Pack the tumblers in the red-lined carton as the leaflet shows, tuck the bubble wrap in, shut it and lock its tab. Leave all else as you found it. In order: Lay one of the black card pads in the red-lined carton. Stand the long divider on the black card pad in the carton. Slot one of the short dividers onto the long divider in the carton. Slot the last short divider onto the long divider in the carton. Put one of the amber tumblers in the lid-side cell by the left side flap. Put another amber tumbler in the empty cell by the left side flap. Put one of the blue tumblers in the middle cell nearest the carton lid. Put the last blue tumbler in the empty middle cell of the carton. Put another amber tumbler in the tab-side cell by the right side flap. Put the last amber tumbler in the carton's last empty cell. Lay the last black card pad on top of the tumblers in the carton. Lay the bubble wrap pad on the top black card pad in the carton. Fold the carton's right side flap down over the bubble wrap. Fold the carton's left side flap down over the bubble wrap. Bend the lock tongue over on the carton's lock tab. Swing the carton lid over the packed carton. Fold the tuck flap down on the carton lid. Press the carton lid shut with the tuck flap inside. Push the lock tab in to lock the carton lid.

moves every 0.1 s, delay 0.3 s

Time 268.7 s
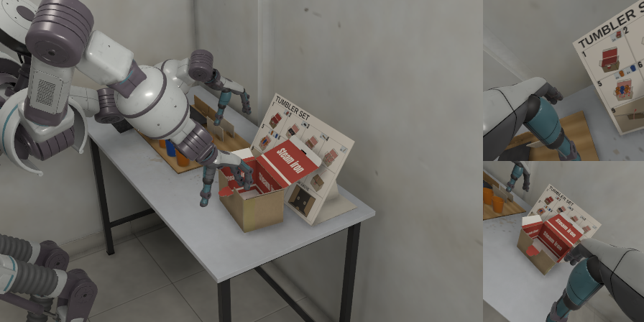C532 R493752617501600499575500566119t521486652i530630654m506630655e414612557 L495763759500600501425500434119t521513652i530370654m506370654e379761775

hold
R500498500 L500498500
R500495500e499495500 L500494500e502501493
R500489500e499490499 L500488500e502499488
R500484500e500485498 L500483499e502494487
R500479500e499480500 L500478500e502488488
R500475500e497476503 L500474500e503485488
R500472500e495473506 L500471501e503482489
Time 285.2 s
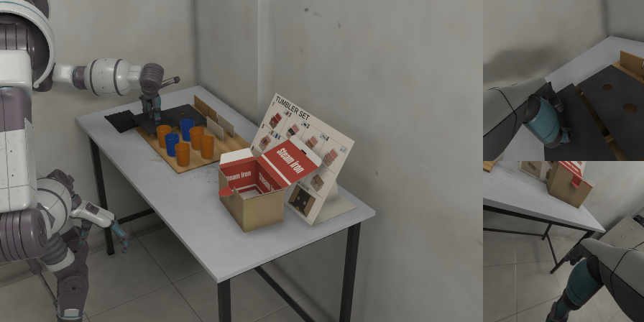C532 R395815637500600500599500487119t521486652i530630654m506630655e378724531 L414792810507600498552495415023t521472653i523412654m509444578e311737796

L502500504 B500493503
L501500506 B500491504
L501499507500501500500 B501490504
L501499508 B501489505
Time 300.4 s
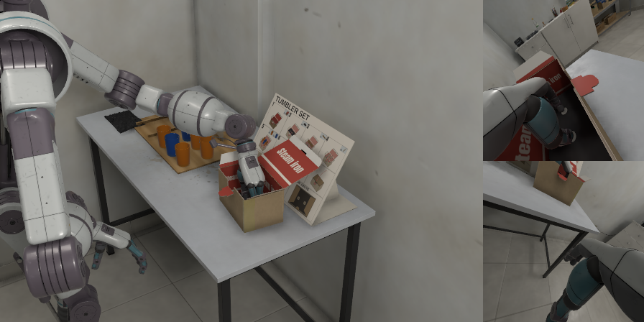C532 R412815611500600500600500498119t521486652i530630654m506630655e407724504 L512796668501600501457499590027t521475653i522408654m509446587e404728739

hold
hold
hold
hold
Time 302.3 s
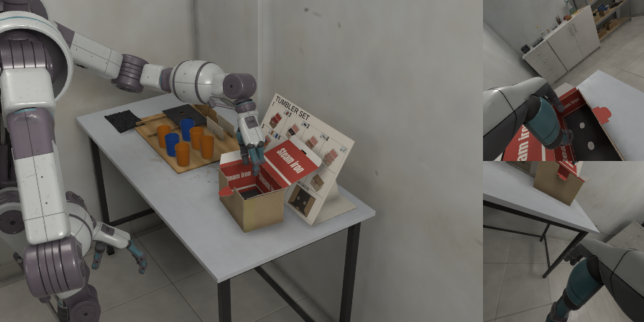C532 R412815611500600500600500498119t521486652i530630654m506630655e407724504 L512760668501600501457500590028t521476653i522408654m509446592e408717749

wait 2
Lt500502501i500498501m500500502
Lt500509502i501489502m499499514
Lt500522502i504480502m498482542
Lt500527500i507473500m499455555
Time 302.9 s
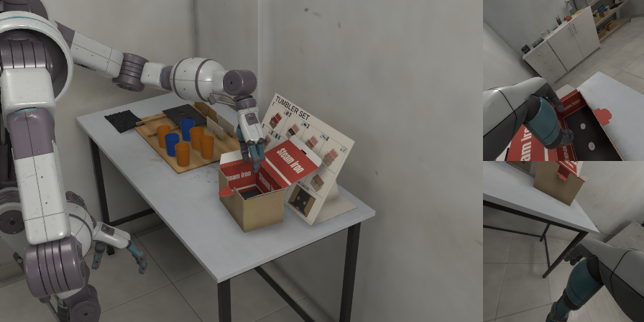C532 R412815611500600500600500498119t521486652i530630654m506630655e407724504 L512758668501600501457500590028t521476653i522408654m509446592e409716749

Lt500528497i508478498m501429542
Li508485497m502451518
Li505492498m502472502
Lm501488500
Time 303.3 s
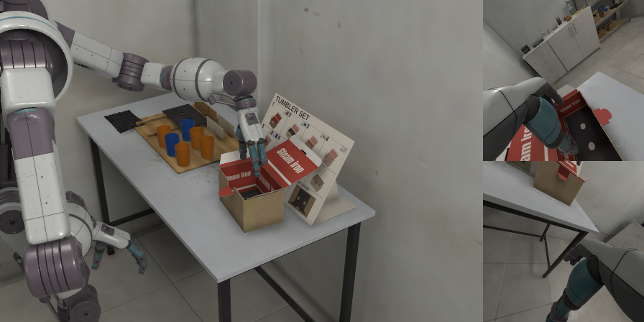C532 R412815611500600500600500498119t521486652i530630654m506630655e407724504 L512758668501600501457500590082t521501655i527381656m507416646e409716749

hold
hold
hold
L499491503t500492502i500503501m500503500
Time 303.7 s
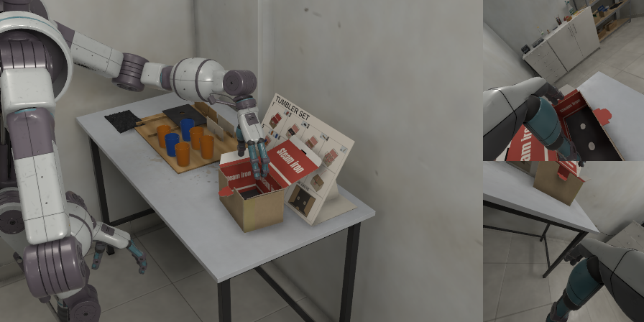C532 R412815611500600500600500498119t521486652i530630654m506630655e407724504 L512758667501600501457500590119t521514652i534370654m509374655e409716749

L497484508500498500500t500488502i500507501m500507500
L494484524500493500500t500487501i500509501m500510500e488492520
L488494540500489501500t500489500i500510500m500510500
L485502553500486500500t500491500i500509500m500510500
L484506556500484500500t500491500i500510500m500510500
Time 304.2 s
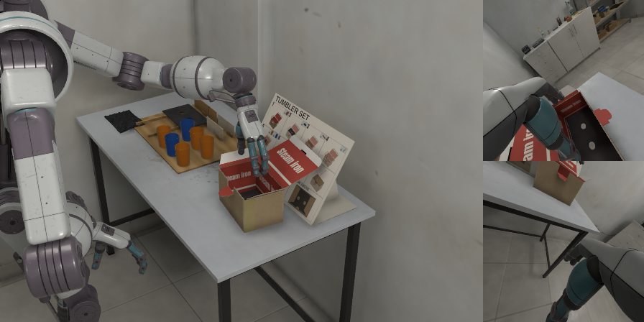C532 R412815611500600500600500498119t521486652i530630654m506630655e407724504 L512755669501600501456500590112t521507653i534374655m509374655e408715750

L484508557500484500500t500490500i500510500m500511500
L485506556500484500500t500490500i500510500m500511500
L484508556500484500500t500491500i500510500m500511500
L484508557500484500500t500492500i500510500m500511500
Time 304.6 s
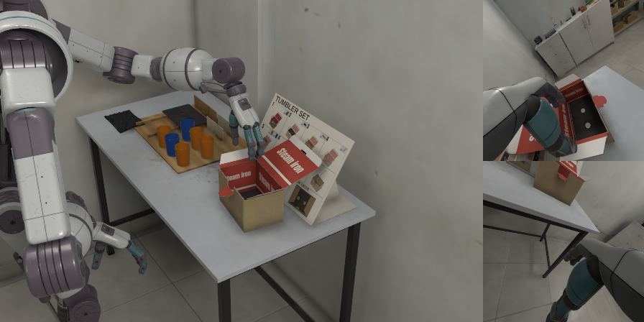C532 R411815611500600500600500498119t521486652i530630654m506630655e407723504 L507754687501600501441499581086t521493654i534387655m509387655e396715762

L484508557500484500500t500492500i500510500m500511500
L484508557500484501500t500492500i500511500m500511500
L484508556500484501500t500491500i500511500m500511500e464492520
L484508556500484500500t500490500i500511500m500511500
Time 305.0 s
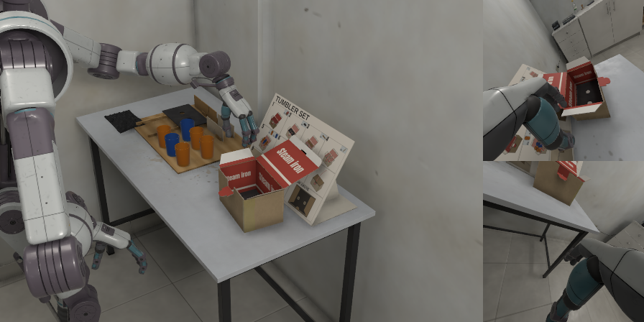C532 R412815611500600500600500498119t521486652i530630654m506630655e407723504 L501757707501600501426500567063t521483654i534399655m509399655e380715773

L485507557500484500500t500489500m500506500
L484508557500484500500t500495499i500507499m500506499
L484507557501484500500t500495499
L483508556501484500500t500499499i500502499m500502499
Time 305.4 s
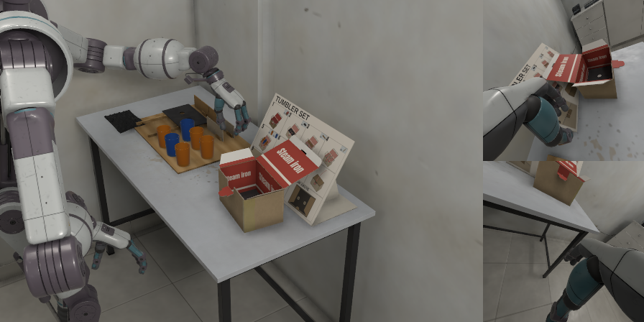C532 R412815611500600500600500498119t521486652i530630654m506630655e407723504 L494760733500600501412500547036t521471654i534414655m509415655e365712781

L484507556500483500500t500495499i500502499m500502499
L484508556500483500500t500499500i500501500m500501500
L485507557500484500500i500499500m500500501
L484508557501484500500t500496499i500502500m500502500e479490508
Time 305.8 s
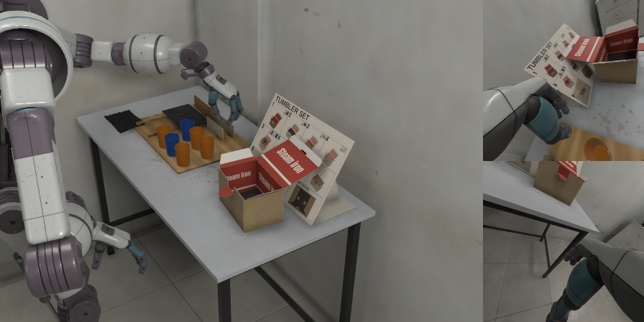C532 R412815611500600500600500498119t521486652i530630654m506630655e407723504 L488763756500600501403500526023t522464653i534421654m509421654e352710786

L484508557501484500500t500500501i500500501m500500501e480490508
L483508556501484500500t500497499i500501500m500502499
L484508556500484500500t500502501i500499500m500499500
L485506557500484500500
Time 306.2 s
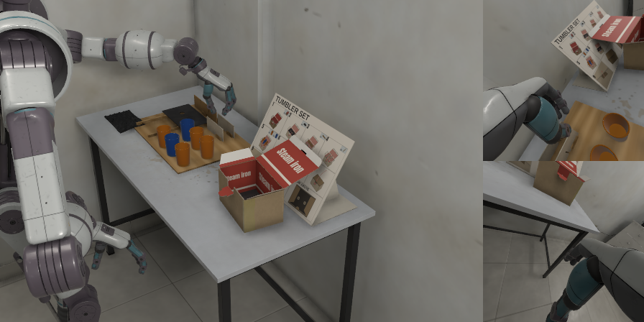C532 R411815611500600500600500498119t521486652i530630654m506630655e407723504 L483765776500600500400500506021t522463653i534421654m509422654e343707789

L484508556500484500500
L484507557501484500500
L484508556501484500500
L484508555501484500500
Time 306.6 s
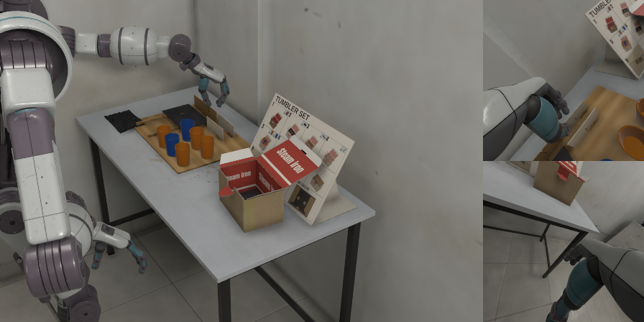C532 R412815611500600500600500498119t521486652i530630654m506630655e407724504 L475769801500600499402500481019t522462653i534422654m509422654e337704791

L485513551501485500500
L488516545501487500500e503501499
L492519528501492500500
L497517513501496500500
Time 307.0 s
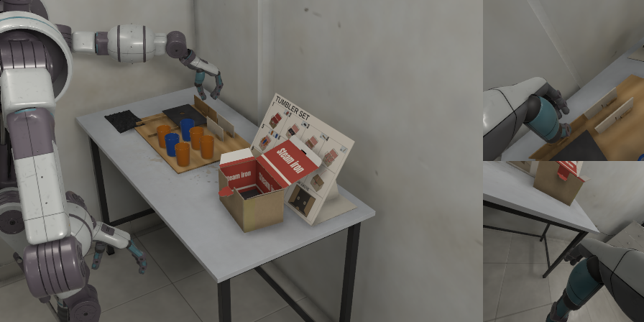C532 R412815611500600500600500498119t521486652i530630654m506630655e407724504 L469771824500600499409500460020t522463653i534421654m509422654e334703792

L499513501
L501505499
hold
hold
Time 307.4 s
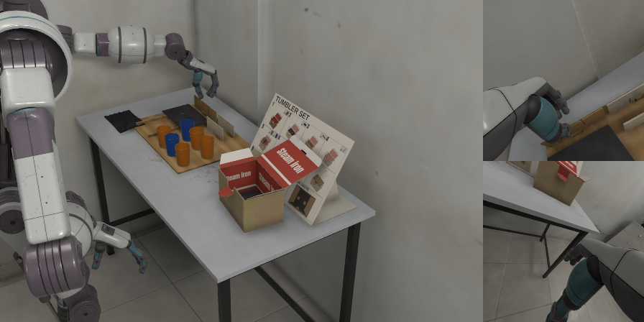C532 R412815611500600500600500498119t521486652i530630654m506630655e407724504 L465778837500600499414500448020t522463653i534421654m509422654e335704791

hold
hold
L500500500
hold
hold
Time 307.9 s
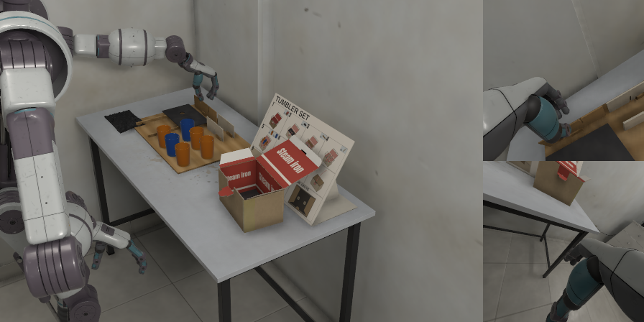C532 R412815611500600500600500498119t521486652i530630654m506630655e407724504 L466779837500600500415500448020t522463653i534421654m509422654e335705791

L499506500
L499512501
L499517501
L500515501
L500514500
L500512500
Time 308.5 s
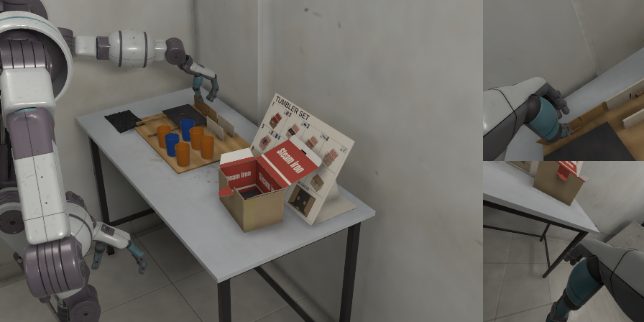C532 R411815611500600500600500498119t521486652i530630654m506630655e407724504 L465782837500600500415500448020t522463653i534421654m509422654e336705790

L500510500
L500508499
L499505500
L499503500
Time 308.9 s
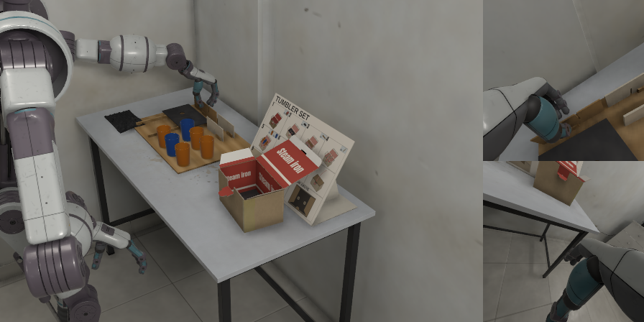C532 R412815611500600500600500498119t521486652i530630654m506630655e407724504 L465788837500600500414500448020t522463653i534421654m509422654e337708789

hold
hold
hold
Lt500498500m500501500
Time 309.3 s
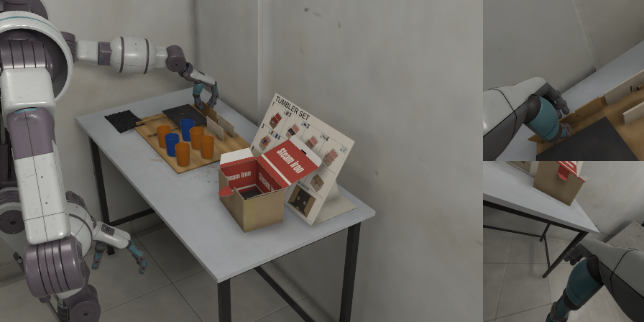C532 R412815611500600500600500498119t521486652i530630654m506630655e407724504 L465789838500600500414500448020t522463653i534421654m509422654e337709788

Lt500494500i500504500m500504500
hold
Lt500495500i500504500m500505500
Lt500495500i500504500m500505500
Lt500495500i500504500m500505500
Lt500495500i500504500m500505500
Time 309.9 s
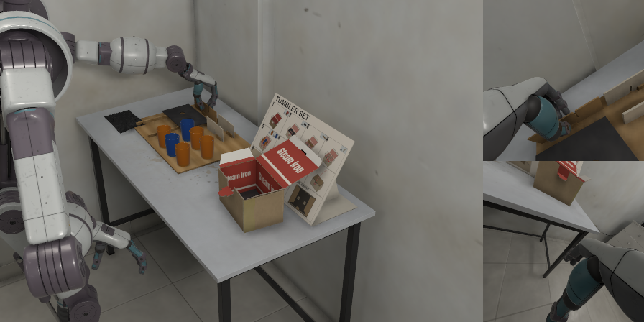C532 R412815611500600500600500498119t521486652i530630654m506630655e407724504 L465790837500600500414500448013t522458653i534424654m509425654e337709788

Lt500495500i500504500m500505500
Lt500501499i500504500m500505500
Li500504500m500500499
Lt500498499m500501499
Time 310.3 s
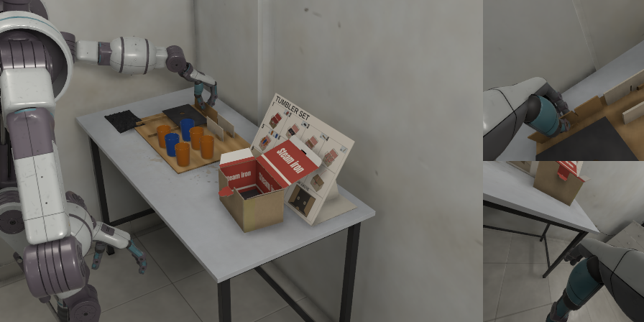C532 R412815611500600500600500498119t521486652i530630654m506630655e407724504 L465790837500600500414500448003t522453654i534429654m509431654e337709788

Lt500490498i499501499m500502499
Lt501485496i499502498m499505498
Lt501483495i499505498m499507497
L501494500t501485495i499506498m499508497
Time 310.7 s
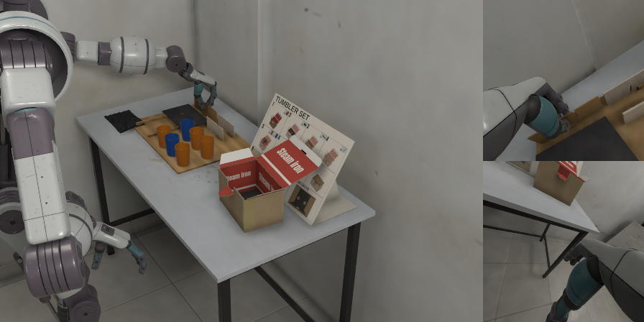C532 R412815611500600500600500498119t521486652i530630654m506630655e407724504 L465790837500600500414500448001t522455653i534433655m509433654e337709788

L501485500
L501474501
L499466500
L500460499
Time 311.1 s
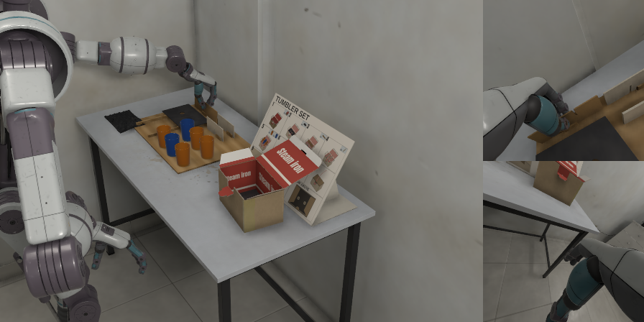C532 R411815611500600500600500498119t521486652i530630654m506630655e407724504 L465789837500600500414500448000t522451653i534432654m509432655e337709788

L501457497
L503457492
L505458485e495483509
L507462476
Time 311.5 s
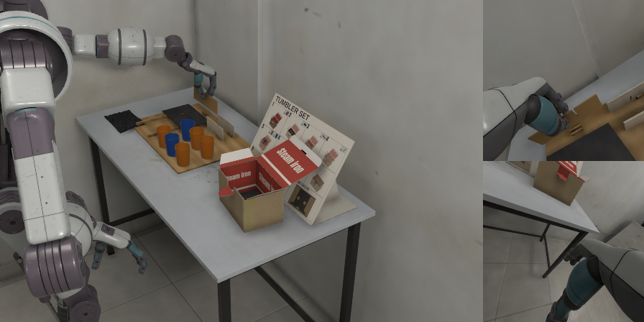C532 R412815611500600500600500498119t521486652i530630654m506630655e407724504 L465777837500600500415500448000t522451653i534432654m509433655e334704791

L510467466500501500500
L513475456
L515484449499502501500
L516492445
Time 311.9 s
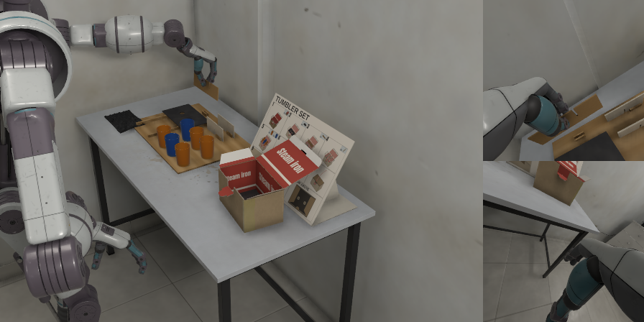C532 R411815611500600500600500498119t521486652i530630654m506630655e407724504 L467760832500600500415500448000t522451653i534432654m509433655e332698794

L516495444
L517497442500501500500
L517496442500502500500e518513492
L517497442e521514491
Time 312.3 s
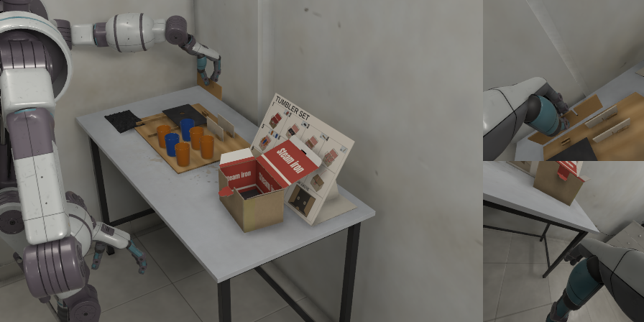C532 R411815611500600500600500498119t521486652i530630654m506630655e407724504 L471753815500600500414500450000t522451653i534432654m509433655e334699793

L517495443e523515490
L516498442499501500500
L517495443500502500500
L516496443
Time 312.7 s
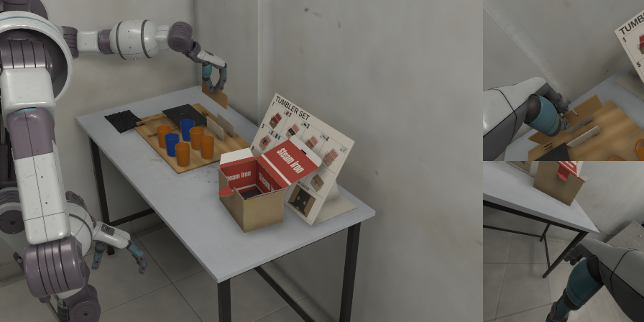C532 R412815611500600500600500498119t521486652i530630654m506630655e407724504 L479751789500600500413500451000t522451653i534432654m509433655e341705790

L517497443
L517497442500501500500e532515482
L517496442500502500500
L517495443
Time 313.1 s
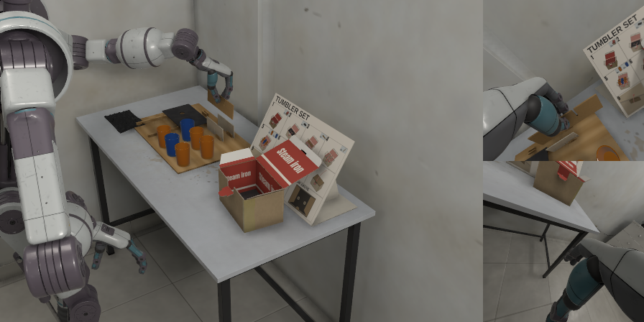C532 R412815611500600500600500498119t521486652i530630654m506630655e407724504 L484750769500600500412500452000t522451653i534432654m509433655e352713784

L516497443499501501500
L516497442500501501500
L517496442500502500500e537511474
L517497442e537509474
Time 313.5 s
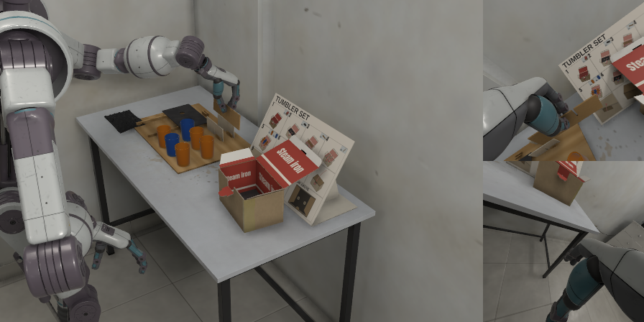C532 R412815611500600500600500498119t521486652i530630654m506630655e407724504 L492748743500600500411500454000t522451653i534432654m509433655e364719776

L517496444500501500500
L516496443500501500500
L516496443500501500500
L516496442500502500500e535504466
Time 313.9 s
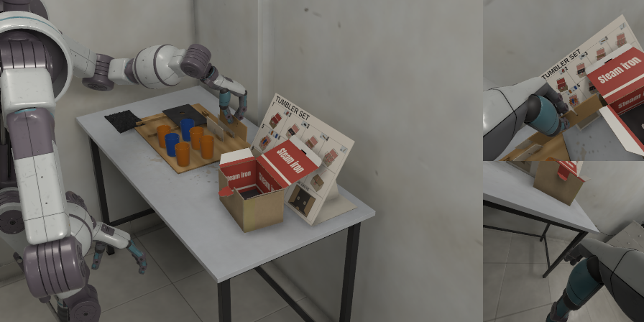C532 R411815611500600500600500498119t521486652i530630654m506630655e407724504 L498747720500600500411500455000t522451653i534432654m509433655e379724765

L516497442t501487496i498507497m499508496e535502465
L517497443e534501464
L516499443500501500500e532502461
L514507449e524504464
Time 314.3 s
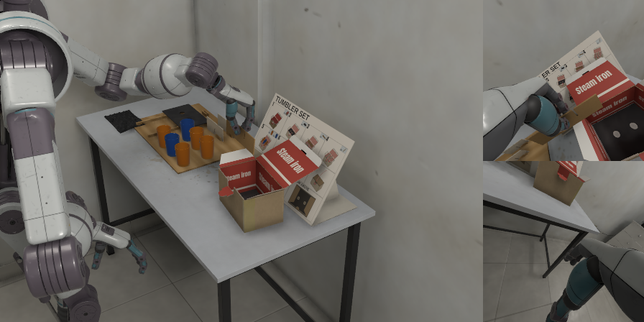C532 R412815611500600500600500498119t521486652i530630654m506630655e407724504 L504746697500600500410500457000t522451653i534432654m509433655e393727752

L511520459e513507470
L507529474e503510480
L504527487499501499500e496509491
L501518497
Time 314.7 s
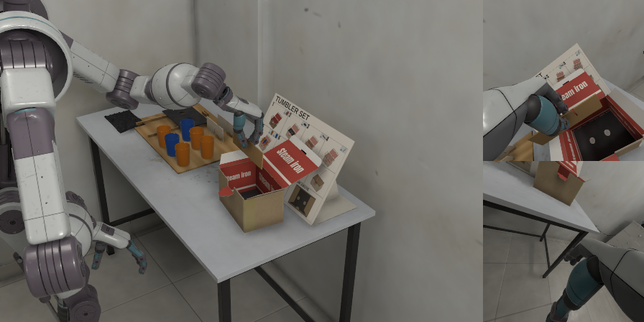C532 R412815611500600500600500498119t521486652i530630654m506630655e407724504 L511746674500600500409500458000t521451653i533432654m509433655e406728737

L500509501
L499503501500500500500
hold
hold
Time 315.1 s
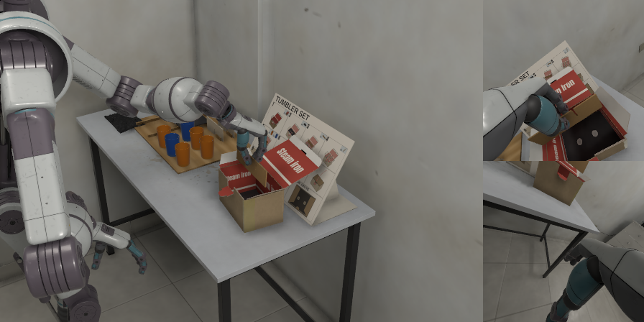C532 R411815611500600500600500498119t521486652i530630654m506630655e407724504 L513755667500600500409500459000t521451653i533432654m509433655e406731731

hold
hold
hold
L499504500502502497500
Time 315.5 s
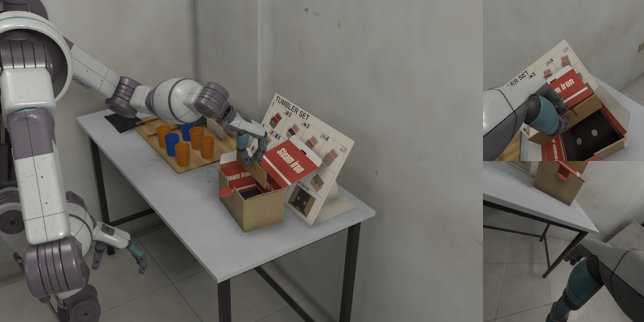C532 R412815611500600500600500498119t521486652i530630654m506630655e407724504 L513756667500600500409500459000t521451653i533432654m509433655e405731731

L497509500504503494500
L496513500504503494500
L497514500503502496500
L499518499
L500523499
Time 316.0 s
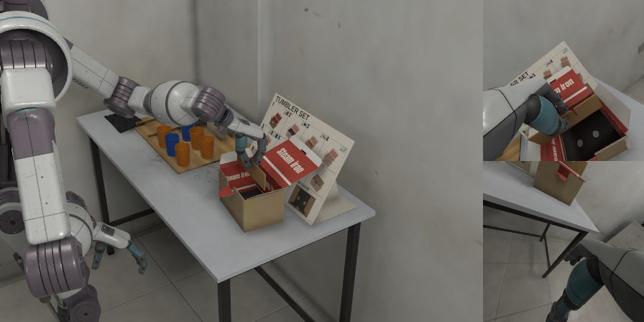C532 R412815611500600500600500498119t521486652i530630654m506630655e407724504 L512759668505600504408506461000t521451653i533432654m509433655e404732732

L500528500e492506499
L500533500e491507500
L499539501e489509498
L499545500e488512496
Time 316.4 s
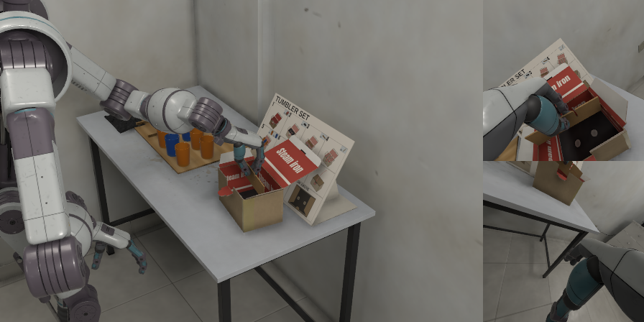C532 R412815611500600500600500498119t521486652i530630654m506630655e407724504 L512766667507600505408508463000t521452653i533432654m508434654e401734732

L499542500e489510496
L499538500e490508496
L500524501t501489496i500503499m500503499
L500513500
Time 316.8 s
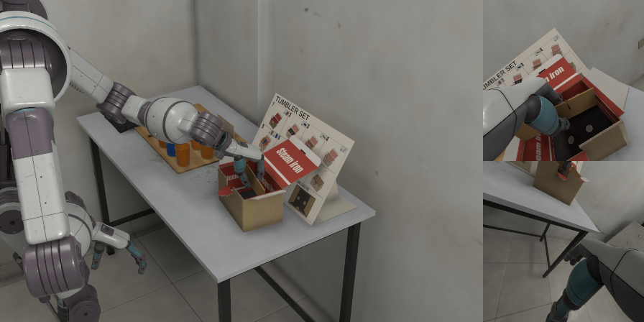C532 R411815611500600500600500498119t521486652i530630654m506630655e407724504 L512779667507600505408508463000t521449653i533433654m508436653e398737731

L499511500
L500510500m500504498
L499510500
hold
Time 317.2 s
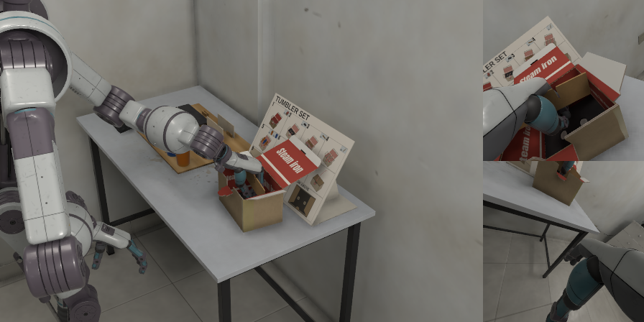C532 R412815611500600500600500498119t521486652i530630654m506630655e407724504 L512788667507600505408509463000t522447652i533434653m508436653e395739730

Lt501492498i499502500m500503499
Lt500499500i500499501m500499501
Lt499500500
L499510500499500499500t500499499
Li500501500m500501500
hold
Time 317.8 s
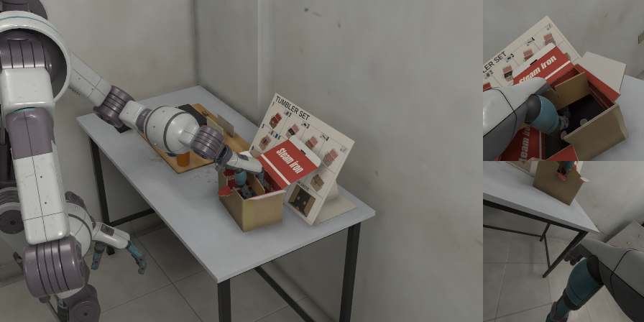C532 R411815611500600500600500498119t521486652i530630654m506630655e407724504 L512788668507600506408508463000t522447653i533434654m509436654e395739729

L501501500500500500500t500498500
hold
hold
Lm500501499
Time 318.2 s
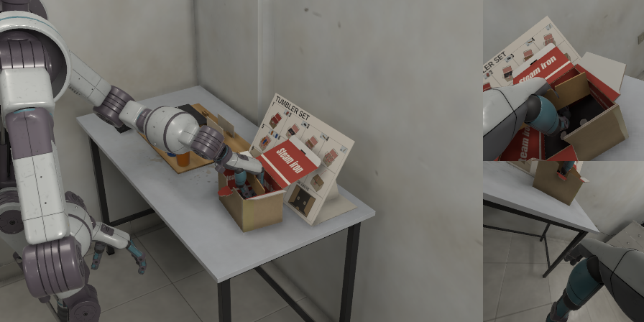C532 R411815611500600500600500498119t521486652i530630654m506630655e407724504 L512788667507600506408509463000t522448652i533433654m509436654e395739729

Lt500497499
hold
L500500500500500500500
hold
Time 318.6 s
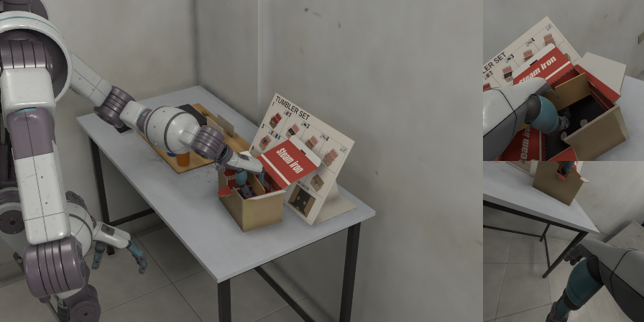C532 R412815611500600500600500498119t521486652i530630654m506630655e407724504 L512788667507600506408509463000t522448653i533433655m509436654e396739729

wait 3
Lt499499500m500501500
Lt499503500i500498500m500497500
Lt499506500i500496500m500494500
Lt499507500i500496500m500493500
Lm500496501
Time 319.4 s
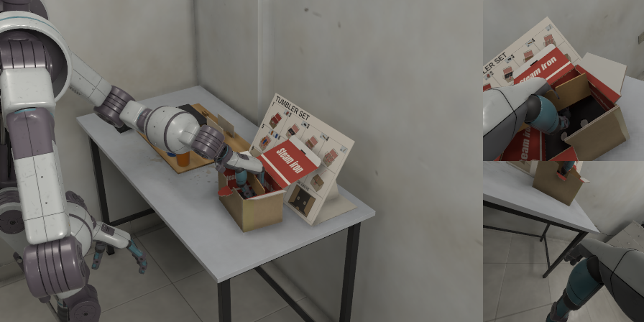C532 R412815611500600500600500498119t521486652i530630654m506630655e407724504 L513788668507600506408509463000t522448653i533433655m509436654e396739729

hold
hold
hold
hold
